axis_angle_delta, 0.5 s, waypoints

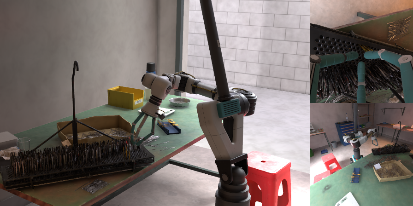R 359 304 142, 15 44 -89, 41 79 46, 14, tips 0 -14 199, 12 6 199, -11 7 199. Base. Camera -1056 1460 843, 71 -65 -27, -67 -74 1

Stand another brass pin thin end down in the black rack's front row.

position: 1.3 -12.5 3.4; rotation: 0.03 0.26 -0.97 41.6; gripper: 1.1; thumb: 0.0 0.1 0.0; index: -0.1 0.0 0.0; middle: 0.1 -0.1 0.0
base: 0.0 0.0 0.0
